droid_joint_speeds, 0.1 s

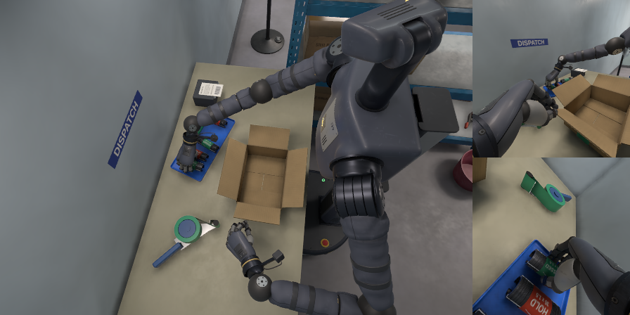R joints 49 5 -50 41 70 -55 -66, 631 -14 40, 9 -2 -100, 21 98 0, 31, tips 16 20 124, 21 65 126, 4 65 125, -12 65 121, -27 61 109. L joints -30 48 20 116 113 -58 -36, 354 266 212, -5 -67 -74, -82 46 -35, 0, tips 15 -41 124, 21 -51 126, 4 -49 124, -12 -51 122, -28 -53 110. Torso joints 775. Base. Camera 303 437 1164, 11 -41 -91, -99 -11 -7

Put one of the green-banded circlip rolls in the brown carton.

[-0.02, 0.31, -0.06, 1.00, -0.22, -0.37, 0.74, 0.83, 0.000, 0.000, 0.000, 0.000, 0.000, 0.000, 0.000, 0.000, 0.000, 0.000, 0.000, 0.000, 0.000, 0.000, 0.000, 0.02, 0.00, -0.01, -0.02, 0.01, -0.01, -0.01, 1.00, 0.000, 0.000, 0.000, 0.000, 0.000, 0.000, 0.000, 0.000, 0.000, 0.000, 0.000, 0.000, 0.000, 0.000, 0.000, 0.000, 0.000, 0.000, 0.00]
